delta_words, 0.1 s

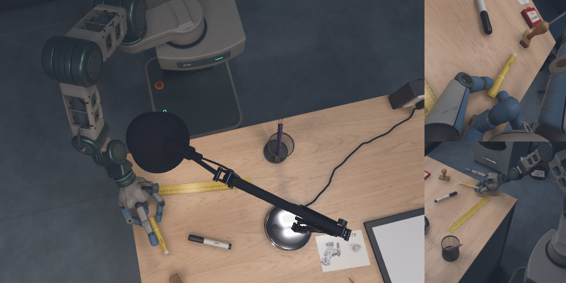R -196 994 14, 35 64 -68, -89 0 -46, 18, tips 0 -18 158, 128 0 134, 0 19 158, 23 0 98. Camera 1011, -1 97 26, 100 1 0

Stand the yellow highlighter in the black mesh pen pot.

R close 18t500505500i500500501m500493500r500500500
